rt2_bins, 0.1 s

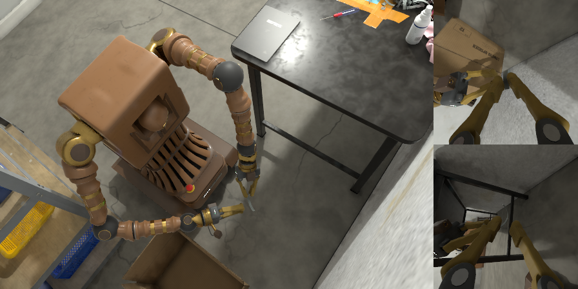R 503 -43 387, 57 78 -26, -13 -23 -97, 18. L 500 25 415, 31 -51 -80, 61 75 -25, 8. Camera 791 -197 1681, -37 23 -90, 78 60 -17

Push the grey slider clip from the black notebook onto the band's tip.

0 128 128 128 128 128 128 209 128 128 128 127 128 129 255
